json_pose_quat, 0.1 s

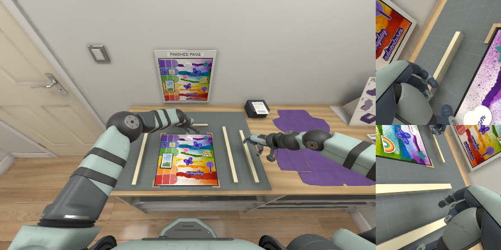R 472 -314 102, -1 0 -100, 84 54 -1, 48, tips 13 -2 104, 12 81 104, 5 37 62, -8 34 55. L 632 -14 42, -3 1 -100, -94 33 3, 20, tips 13 -17 91, 14 -62 91, 5 -36 62, -8 -34 56. Base. Head 0 50. Camera 133 -2 683, 64 0 -77, 0 -100 0
{"right": {"position": [0.472, -0.314, 0.102], "rotation": [0.004, -0.477, -0.879, 0.003], "gripper": 0.048, "thumb": [0.013, -0.002, 0.104], "index": [0.012, 0.081, 0.104], "middle": [0.005, 0.037, 0.062], "ring": [-0.008, 0.034, 0.055]}, "left": {"position": [0.632, -0.014, 0.042], "rotation": [0.011, 0.579, -0.815, -0.011], "gripper": 0.020, "thumb": [0.013, -0.017, 0.091], "index": [0.014, -0.062, 0.091], "middle": [0.005, -0.036, 0.062], "ring": [-0.008, -0.034, 0.056]}, "base": [0.000, 0.000, 0.000], "head": [-0.002, 0.868]}

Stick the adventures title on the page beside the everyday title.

{"left": {"position": [0.658, 0.030, 0.043], "rotation": [0.005, 0.631, -0.775, -0.006], "gripper": 0.019, "thumb": [0.014, -0.017, 0.091], "middle": [0.005, -0.037, 0.062]}}
